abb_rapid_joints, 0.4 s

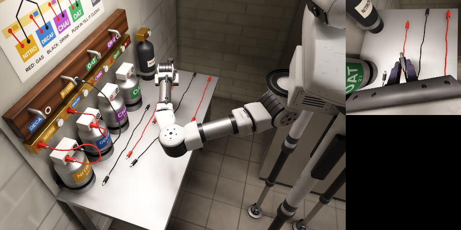R joints -35 77 89 107 -77 -62 0, 738 -270 132, 19 -51 -84, -95 -32 -1, 17. Torso joints 647. Base. Camera 356 671 987, 25 -64 -73, -95 -32 -4
MoveAbsJ [-35.1,77.1,89.0,106.9,-77.1,-61.7,0.0], vmax, fine, tool0;
g_MoveTo 16.6;
Set_torso [646.8];
Set_base [0.0,0.0,0.0];

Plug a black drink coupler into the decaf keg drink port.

MoveAbsJ [-46.1,80.4,86.2,115.6,-74.4,-65.5,-13.9], vmax, fine, tool0;
g_MoveTo 0.0;
Set_base [-0.1,0.0,0.0];
